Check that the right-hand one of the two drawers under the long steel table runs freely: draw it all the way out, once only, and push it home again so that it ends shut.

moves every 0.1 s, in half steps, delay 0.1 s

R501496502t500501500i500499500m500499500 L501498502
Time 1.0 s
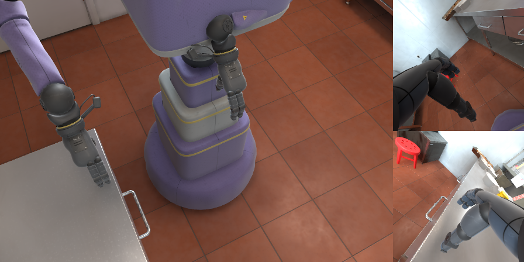C559 R436700347500600501543501410083t517489604i526592607m507592607e389621422 L522691390501600501456500590083t517511604i526408607m507408607e569647462

R507496503500496504500t500511501i500488500m500488500 L505498504
R515494505502488511500 L514498508
R527490507505478516500t500515501i500489500m500489500 L524498513
R539486507507470524500t500513500i500489500m500489500 L534498517
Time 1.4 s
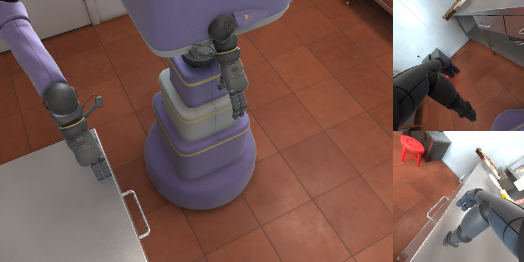C559 R438700348495600502548504413067t517499605i526582607m507582607e389621421 L524691391501600501456500590083t517511604i526408607m507408607e570647463

R546484507507462531500t500513500i500488500m500488500 L544498523
R551480507508456537500t500513500i500488500m500488500 L553498527
R551480507511452538500t500505500i500489500m500489500 L558498531
R550480505511452538500t500503500i500495500m500495500 L561498531e556492532
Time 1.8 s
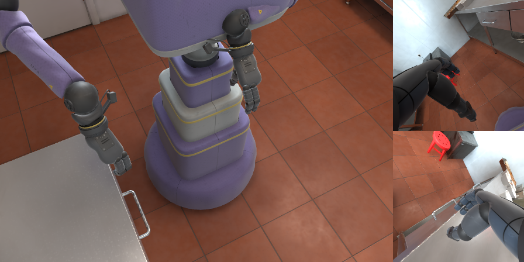C559 R447697349470596502569523431039t517514606i526568607m507568607e391621410 L534691396501600501457500590083t517511604i526408607m507408607e578647468

R549480504511452538500t500502500i500496500m500496500 L561498531e558488531
R548478502511452538500 L561498529e554486533
R547478500509450539500i500496499m500498499 L562498530e554482535
R546478498509452539500t501508499i500493498m500496499 L561498531e552480537
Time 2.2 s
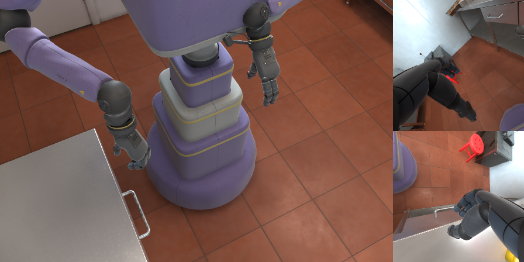C559 R457692349445583493579549462032t517516606i526563607m507563607e400624397 L547691402501600501457500590083t517511604i526408607m507408607e590645476

R546478496512452539500t500501500i500501500m500501500 L561498531e552478537
R548476495512452539500i500502500m500502500 L562500533e552474537
R546476491509452539500 L560498530
R545476489508454537500 L556498527
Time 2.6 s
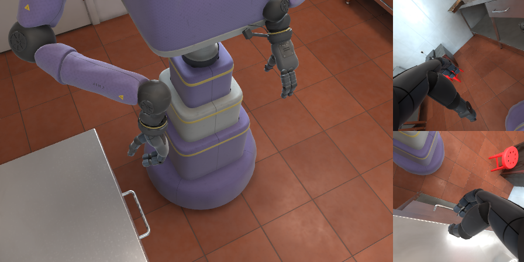C559 R467688347429565475569573494029t517518606i526563606m507563606e414629386 L560691409501600501457500590083t517511604i526408607m507408607e601640484

R541478490511458533500 L548500525
R536482490508464530500 L538498521
R525486492505474520500 L527498514
R516490495503482512500 L518498510
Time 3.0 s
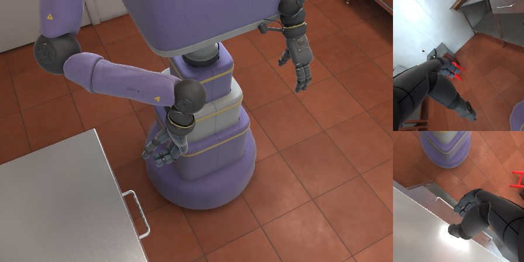C559 R475683344425550457547586517030t517517606i526563606m507563606e429630378 L570691414501600501456500590083t517511604i526408607m507408607e609634491

R508494498502490508500 L509498507
R503496501
hold
hold
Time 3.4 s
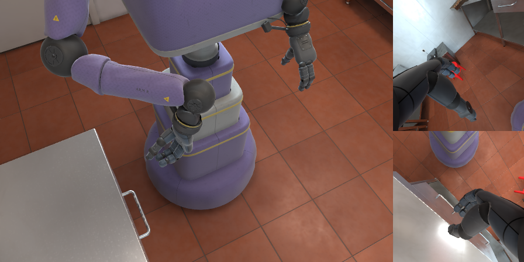C559 R477682343425547453542588521030t517517606i526563606m507563606e432630376 L572691414501600501456500590083t517511604i526408607m507408607e611633492

hold
hold
R498498504 L499496503
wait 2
R499496503
R499500503 L498500501
R499508503e500512500 L498508501e491518508
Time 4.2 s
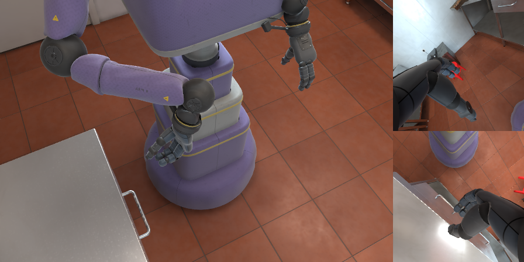C559 R477682343425547453542588520030t517517606i526563606m507563606e432630376 L572690415501600501456500590083t517511604i526408607m507408607e611633492

R499520503e500526500 L499520503e482534517
R498530501e500536500 L499530503e479546519
R500538500e502540499 L498538501e478550518
R501548502e502544499 L498548501e477552516
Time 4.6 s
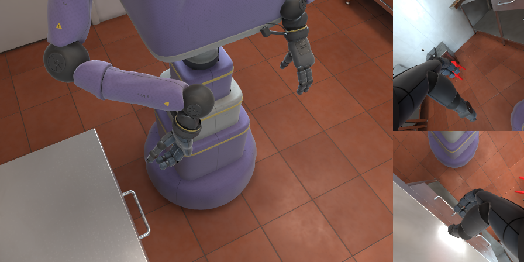C559 R477688343425547453542588521030t517517606i526563606m507563606e432634377 L572696415500600501457499590083t517511604i526408607m507408607e608639495

R499550503e502546499 L499550503e479552515
R498544501e499544498 L501544502e484550512
R498538501e499544498 L500538500e486548508
R499538503e501544497 L498538501e486548508
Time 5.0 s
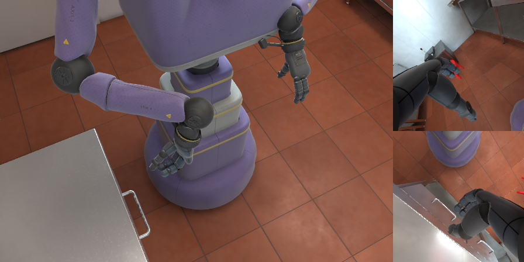C559 R477699343425547453542588520030t517517606i526563606m507563606e432644376 L572707415500600501457499590083t517511604i526408607m507408607e603650498

R499540503e501544497 L499540503e488546507
R498540501e501542497 L499540503e488546507
R498538501e500542496 L498538501e488546507
R499538503e500544496 L498538501e487546505
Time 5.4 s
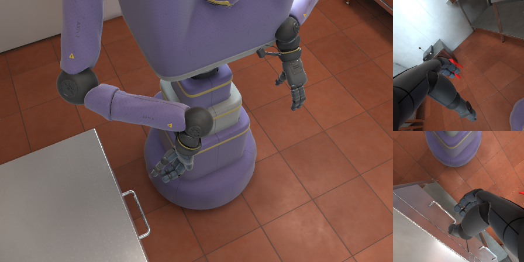C559 R477708343425547453542588521030t517517606i526563606m507563606e432654376 L572716415501600501457499590083t517511604i526408607m507408607e600660500

R501540502e500544496 L501540502e488546507
R498542501e500544496 L501542502e488546507
R498540501e500544496 L498540501e487544505
R498538501e500544496 L498538501e487544505
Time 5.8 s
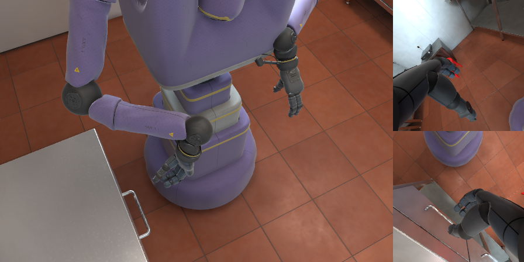C559 R477717343425547453542588521030t517517606i526563606m507563606e432663375 L572725415500600501457499590083t517511604i526408607m507408607e598670502

R499538503e500544496 L499540503e485544506
R499538503e500544496 L501540502e484544507
R500538500e500544496 L500538500e484544507
R500538500e500544496 L498538501e481544507
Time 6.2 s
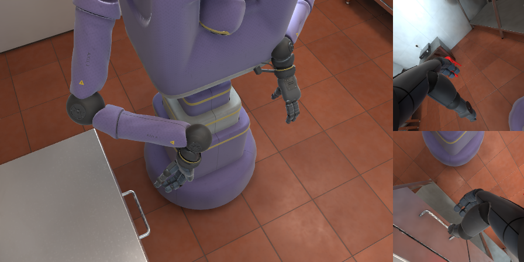C559 R477726344425547453542588521030t517517606i526563606m507563606e431673374 L572734415500600501457499590083t517511604i526408607m507408607e595679504

R498536501e499544494 L498536501e479544508
R499530503e498542492 L501530502e478542511
R501522502e498536492 L501522502e477538509
R500510500e500522496 L501512502e476522510
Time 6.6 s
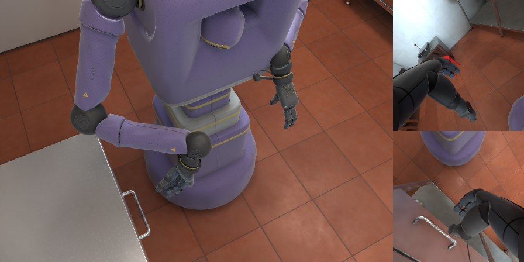C559 R477734344425547453542588521030t517517606i526563606m507563606e431682373 L572742415500600501457499590083t517511604i526408607m507408607e590689506

Le480508505
hold
hold
hold
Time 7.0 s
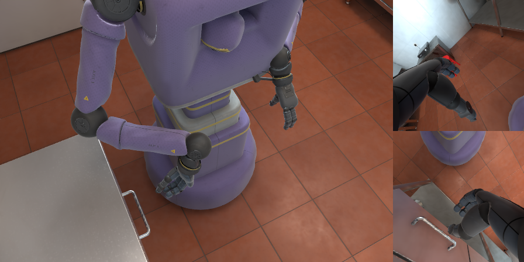C559 R477734343425547453542588520030t517517606i526563606m507563606e431685373 L572743415500600501457499590083t517511604i526408607m507408607e586691507

L498498501
hold
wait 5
R482502497
R459506490
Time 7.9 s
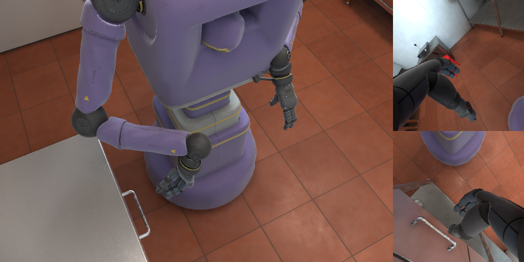C559 R477735343425547453542588521030t517517606i526563606m507563606e431685373 L572743415500600501457499590083t517511604i526408607m507408607e586692507

R440514482
R433520477t500505500i500496500m500496500
R436522478
R442522481t500505500i500496500m500496500
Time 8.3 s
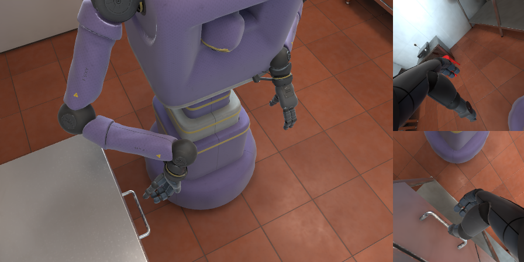C559 R465738339425547453542588520029t517518606i526563606m507563606e422681373 L572743415500600501457499590083t517511604i526408607m507408607e586692507

R458518483t500504500i500496500m500496500
R472514489t500504500i500496500m500496500
R484508493t500504500i500496500m500496500
R492502498t500504500i500496500m500496500
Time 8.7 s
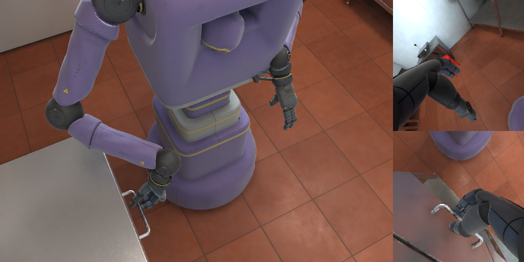C559 R456742335425547453542588521018t517524606i526557606m507557606e416678374 L572743415500600501457499590083t517511604i526408607m507408607e586692507

R496500500t500504500i500496500m500496500
Rt500504500i500496500m500496500
Rt500504500i500496500m500496500
Rt500505500i500496500m500496500
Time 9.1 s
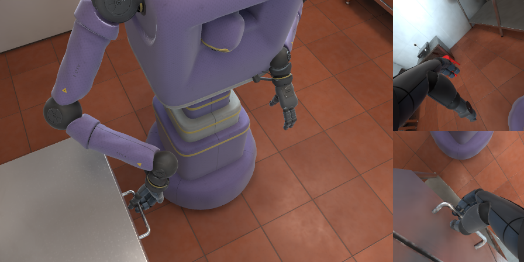C559 R455743335425547453542588520009t517528606i526552606m507552606e415678374 L572743415500600501457499590083t517511604i526408607m507408607e586692507

Rt499505500i500496500m500496500
Rt499505500i500496500m500496500
Rt500504500i500496501m500496501
Rt500503499i500499500m500499500
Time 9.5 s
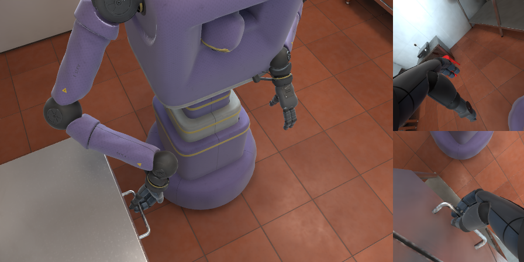C559 R455743335425547453542588520000t517534606i526548606m507548606e415678374 L572743415500600501457499590083t517511604i526408607m507408607e586692507

Rt501512495i500493496m500497498
Rt503522490i500487492m500493496
Rt504528484i500482489m500491495
Rt504526485
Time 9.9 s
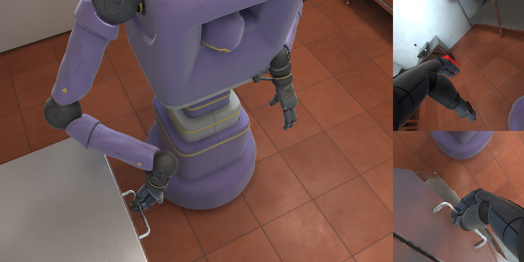C559 R454743335425547453542588520000t517538605i526545605m507545605e415678374 L572743415500600501457499590083t517511604i526408607m507408607e586692507

hold
R504498502t504524486
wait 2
R517498509
R530498515
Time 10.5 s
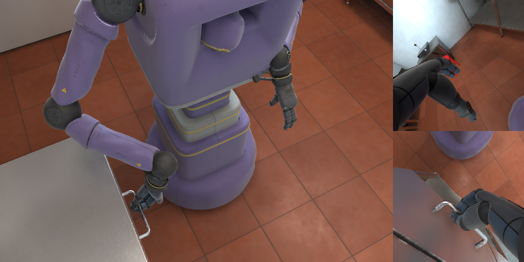C559 R454743335425547453542588521000t517539604i526544605m507544605e415678374 L571743415500600501457499590083t517511604i526408607m507408607e586692507

R540498520
R549496524t504526485
R552496525
R552496525
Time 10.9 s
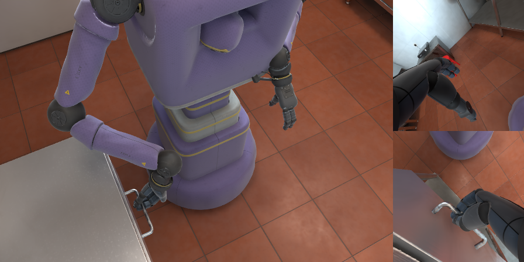C559 R458743336424546453541589520000t517538604i526543605m507543605e418680374 L571743414501600501457499590083t517511604i526408607m507408607e586692507

R552496525
R552496525
R556496527
R561496529
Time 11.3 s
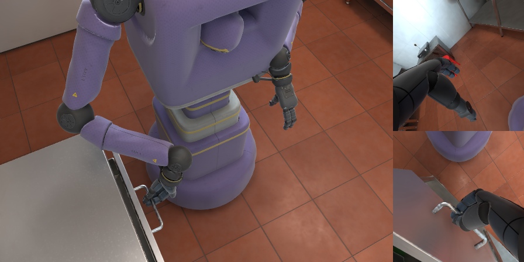C559 R464743340425546453541589520000t517538604i526543605m507543605e423683375 L571743415501600501457499590083t517511604i526408607m507408607e586691507

R569496533
R574496535
R581496538
R586496539
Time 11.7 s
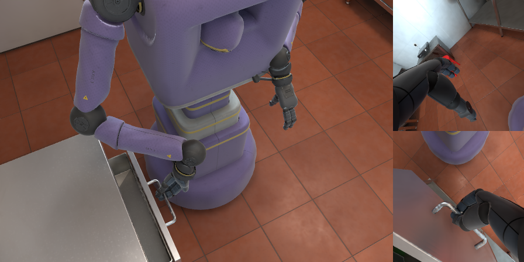C559 R474743344424546453541589520000t517538604i526543605m507543605e431687375 L571743415501600501457499590083t517511604i526408607m507408607e586691507

R593496542
R598496547
R604496550
R609496549i500486491
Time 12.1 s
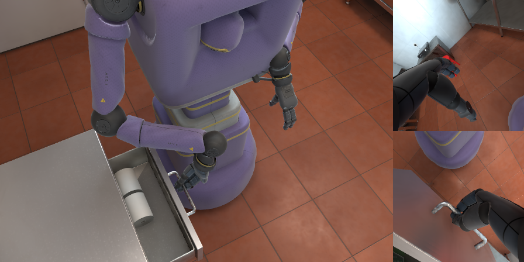C559 R489743351424546453541589520000t517537604i526543605m507543605e444691377 L571743415501600501457499590083t517511604i526408607m507408607e586692507

R609496549
R603496548
R597496545
R589496540
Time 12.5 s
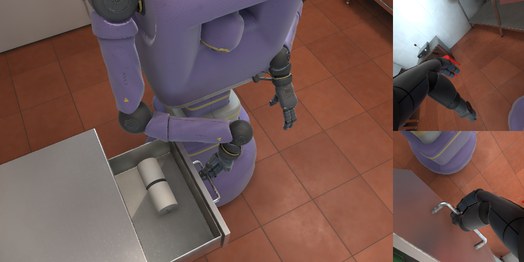C559 R507743360424546453541589520000t517537605i526542605m507542605e461693380 L571743415501600501457499590083t517511604i526408607m507408607e586692507

R581496538
R574496535
R567496530e561486508
R560496527e555480498
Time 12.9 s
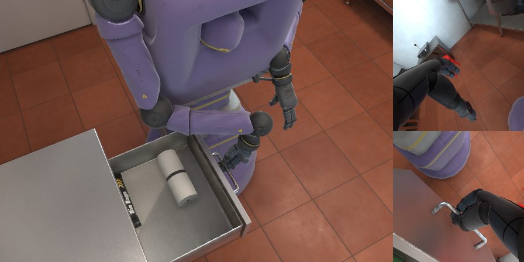C559 R521743367425546453541589520000t517537605i526542605m507542605e474692384 L571743415501600501457499590083t517511604i526408607m507408607e586692507

R554498524e548480499
R547496521e543484502
R542496519e537486504
R538496517e534486503
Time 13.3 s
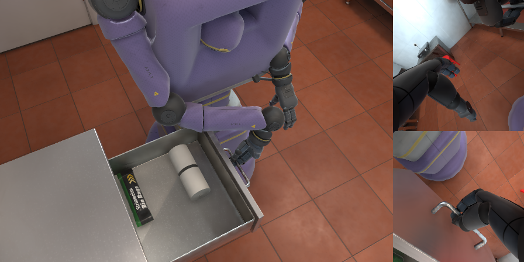C559 R529743371425546453541589520000t517537605i526542604m507542604e482689384 L571743415500600501457499590083t517511604i526408607m507408607e586692507

R534496515e528488504
hold
hold
hold
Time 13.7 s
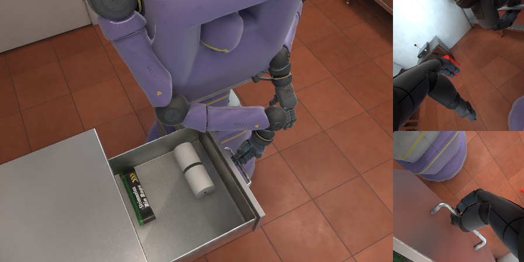C559 R530743371424545453541589520000t518534605i526541604m507541604e484688383 L571743415501600501457499590083t517511604i526408607m507408607e586692507

hold
R517494509t503530484e509492495
R504494502e494492482
R493494497e487496482
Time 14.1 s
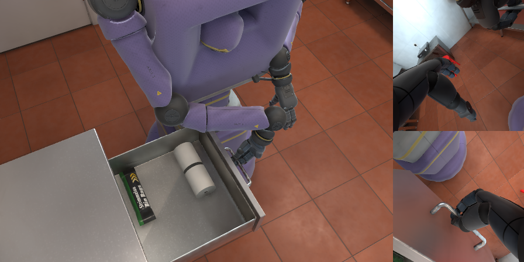C559 R530743371425546453541589520000t518535605i526541604m507541604e483688382 L571743415501600501457499590083t517511604i526408607m507408607e586692507

R480496491t503528485e479500485
R471498487t503526486i500485490m500494496
R466498485t504523488i500486491m500492496 L498498501
R462498483t504523487i500485491m500494497
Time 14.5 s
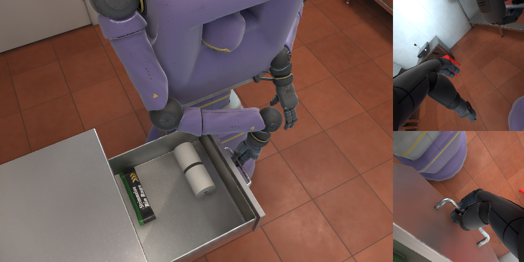C559 R527743369426547452543588521000t517541603i526543605m507543605e479688379 L572743415500600501457499590083t517511604i526408607m507408607e586692507

R450502479t504521488
R443502475
R443502475
R443502475
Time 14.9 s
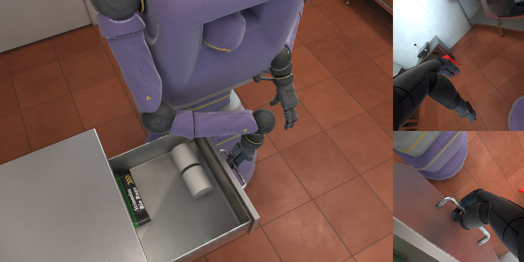C559 R522743367426548453544588521000t517543603i526544605m507544605e473689376 L572743415500600501457499590083t517511604i526408607m507408607e586692507

R442502477
R435502473
R430502469m500492496
R422502467 L496496500
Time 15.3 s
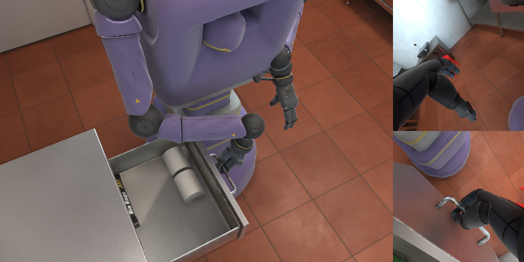C559 R513743363426548453544587521000t517543603i526544605m507544605e465689374 L572743415500600501457499590083t517511604i526408607m507408607e586692507

R418502465
R412502462
R406502460
R400502457
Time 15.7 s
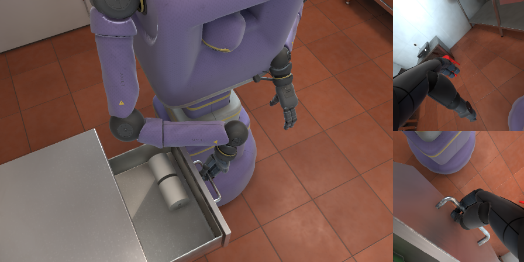C559 R501743357426548453544587521000t517543603i526544605m507544605e453688370 L572743415500600501457499590083t517511604i526408607m507408607e586692507

R394500456
R391500453
R391500453
R396500458 L498498501
